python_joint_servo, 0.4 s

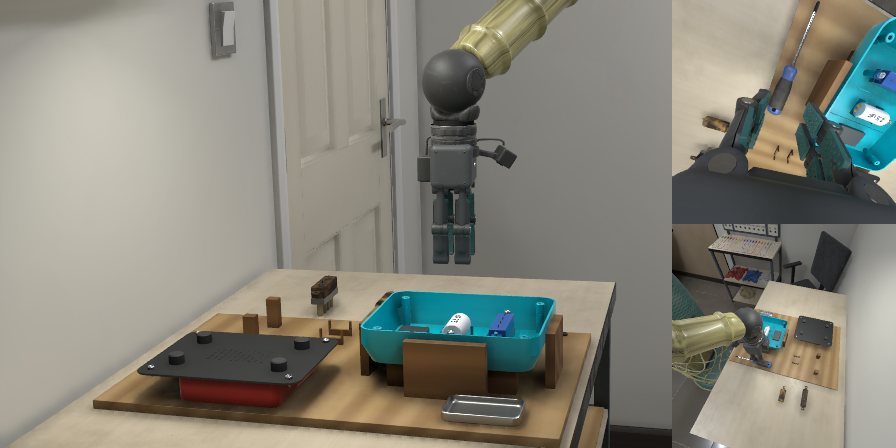R joints 145 31 40 118 -53 -60 55, 621 -123 988, 1 1 -100, -3 100 1, 46. Torso joints 527. Base. Camera 395 1362 1339, 25 -95 -20, -97 -25 -4
arm.servo_j([2.524, 0.541, 0.700, 2.068, -0.921, -1.048, 0.964])
arm.gripper.move(0.046)
torso.move(0.527)
base.move(0.000, 0.000, 0.000)

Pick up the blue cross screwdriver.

arm.servo_j([2.531, 0.532, 0.672, 2.065, -0.909, -1.043, 1.032])
torso.move(0.528)
